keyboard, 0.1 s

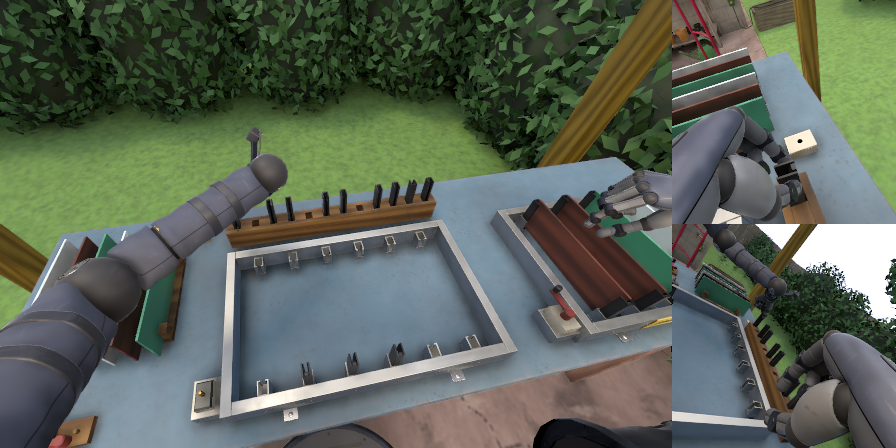R 451 386 323, -49 87 12, -84 -50 21, 10, tips 15 29 125, 15 64 126, 6 44 74, -10 40 66, -21 39 60. L -259 524 501, -14 90 41, 98 5 21, 2, tips 15 -35 124, 16 -60 125, 6 -44 71, -10 -40 63, -21 -39 56. Base. Camera 660, 0 76 65, 100 0 0

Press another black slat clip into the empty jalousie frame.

L> r14 w1 x2 middle 0 0 -1
